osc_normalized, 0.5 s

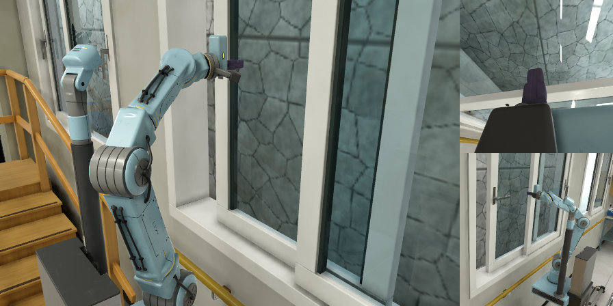R 363 92 1632, 100 0 0, 0 0 100, 0. Base. Camera -341 -754 1745, 59 74 -32, 78 -62 0

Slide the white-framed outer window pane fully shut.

[0.000, 0.000, 0.000, 0.000, 0.000, 0.000, 0.99, -0.008, 0.747, 0.000]
